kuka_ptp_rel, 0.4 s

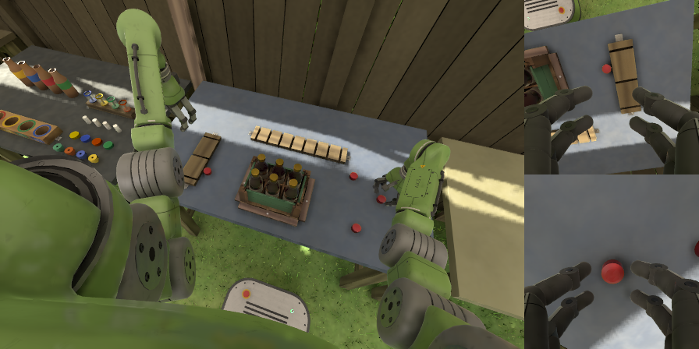R joints 12 26 19 48 143 114 86, 598 -303 55, 0 0 -100, 71 71 0, 41, tips 18 -29 147, 18 29 147, -18 29 147, -18 -29 147. L joints 29 6 89 23 75 -164 -57, 494 423 312, 0 -1 -100, 22 98 0, 42, tips 19 29 147, 18 -29 147, -18 -29 147, -18 29 146. Torso joints 782. Base. Camera 99 22 814, 49 16 -85, 32 -95 0

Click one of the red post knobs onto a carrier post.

R: PTP_REL {A1 -0.51, A2 -1.04, A3 -0.62, A4 0.68, A5 0.75, A6 -1.44, A7 1.26}
L: GRIP(42.2)
